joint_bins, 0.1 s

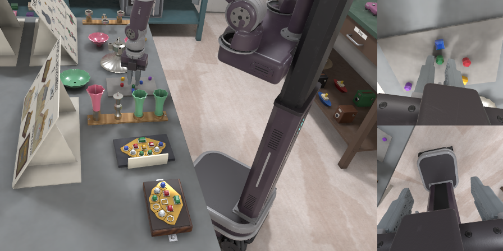R joints -23 7 15 120 0 38 23, 343 -69 334, 0 0 -100, 0 -100 0, 94. L joints 6 52 39 76 -1 13 110, 438 228 41, 0 0 -100, 91 42 0, 20. Torso joints 784. Base. Camera -296 1208 906, 32 -68 -66, -84 -52 13

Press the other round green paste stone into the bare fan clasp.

128 128 128 128 128 128 128 255 128 128 128 128 128 128 128 54 128 128 128 128
